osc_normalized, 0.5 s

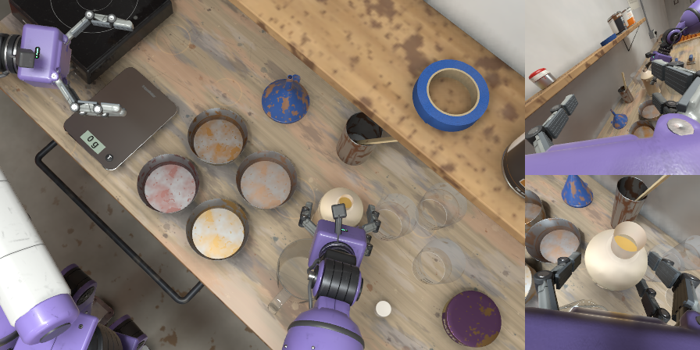R 613 -332 1010, 59 33 -74, 49 -87 0, 109. L 482 73 1276, 62 -78 -7, -76 -57 -30, 128. Camera 261 -382 2148, 26 18 -95, 68 -73 4

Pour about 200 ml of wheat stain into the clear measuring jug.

[0.062, 0.037, -0.082, 0.000, 0.000, 0.000, -0.70, 0.000, 0.001, 0.000, 0.000, 0.000, 0.000, -1.00]
